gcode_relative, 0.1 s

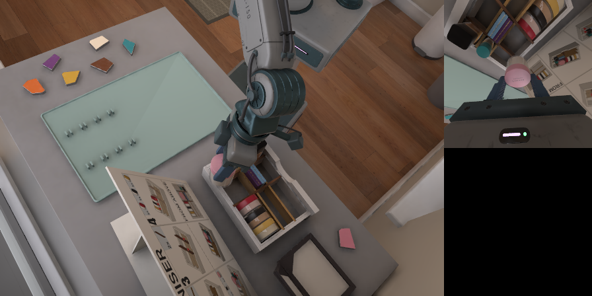R 643 193 136, 23 -12 -97, 84 53 13, 53. Camera 904 291 721, -44 -18 -88, -60 78 14

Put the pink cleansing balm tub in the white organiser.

G91 G1 X-3.4 Y12.9 Z-3.7 A-1.3 B1.4 C-1.4 S43.0
